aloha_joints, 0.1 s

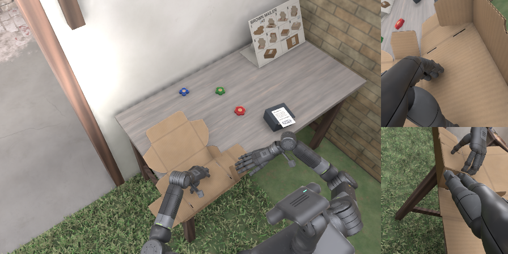R joints 35 44 -21 107 85 -80 -42, 446 -195 818, 3 13 -99, 26 96 14, 29, tips 56 104 74, 27 143 96, 5 152 103, -18 145 97, -40 123 85. L joints 66 35 -63 90 81 -62 -27, 526 74 796, 2 -3 -100, -31 95 -3, 96, tips 16 11 123, 21 -106 124, 4 -106 126, -13 -107 122, -28 -104 102. Torso joints 216. Base. Camera -31 385 2153, 52 -26 -81, -48 -87 -3
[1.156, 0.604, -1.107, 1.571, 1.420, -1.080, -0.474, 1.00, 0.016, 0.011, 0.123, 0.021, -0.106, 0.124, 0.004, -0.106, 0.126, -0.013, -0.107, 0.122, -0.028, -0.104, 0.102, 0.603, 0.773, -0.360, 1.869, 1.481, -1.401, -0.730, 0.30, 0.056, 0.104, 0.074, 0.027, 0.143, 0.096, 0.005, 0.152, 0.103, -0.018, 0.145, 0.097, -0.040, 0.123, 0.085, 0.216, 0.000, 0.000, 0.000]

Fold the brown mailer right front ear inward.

[1.157, 0.598, -1.122, 1.560, 1.408, -1.095, -0.463, 0.90, 0.016, 0.008, 0.123, 0.021, -0.106, 0.124, 0.004, -0.095, 0.128, -0.012, -0.107, 0.122, -0.028, -0.104, 0.102, 0.697, 0.680, -0.446, 1.820, 1.468, -1.444, -0.762, 0.31, 0.056, 0.103, 0.075, 0.027, 0.143, 0.096, 0.005, 0.153, 0.102, -0.019, 0.145, 0.097, -0.040, 0.123, 0.085, 0.216, 0.000, 0.000, 0.000]
